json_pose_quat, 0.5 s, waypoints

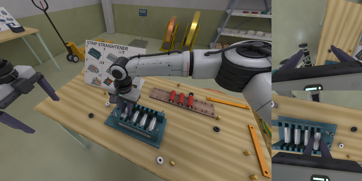R 438 84 64, 0 0 -100, 31 95 0, 28. L 332 375 179, 0 0 -100, 100 0 0, 128. Base. Camera 151 8 518, 70 7 -72, 10 -100 0
{"right": {"position": [0.438, 0.084, 0.064], "rotation": [0.001, 0.159, 0.987, 0.001], "gripper": 0.028}, "left": {"position": [0.332, 0.375, 0.179], "rotation": [0.001, 0.705, 0.709, 0.001], "gripper": 0.128}, "base": [0.000, 0.000, 0.000]}

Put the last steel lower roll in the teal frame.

{"right": {"position": [0.438, 0.084, 0.052], "gripper": 0.001}}
